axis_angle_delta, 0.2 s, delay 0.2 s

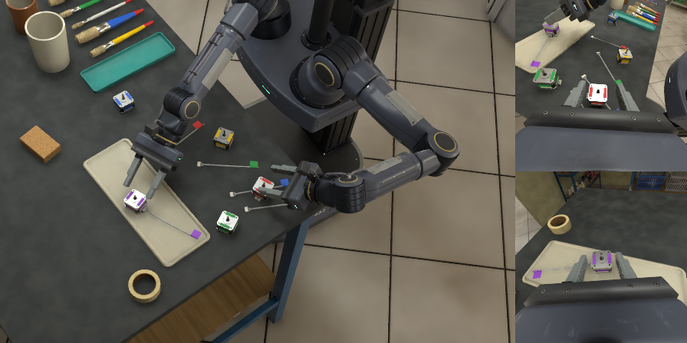R 666 243 923, 75 40 -53, 47 -88 -1, 53. L 388 385 936, 40 -76 -51, -86 -50 7, 57. Camera 997 1078 2484, -33 -40 -85, -84 53 7

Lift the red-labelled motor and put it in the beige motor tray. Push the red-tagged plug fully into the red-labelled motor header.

right position: -1.5 -1.5 1.0; rotation: 0.49 -0.75 -0.44 12.8; gripper: 2.0
left position: 0.0 -0.1 0.0
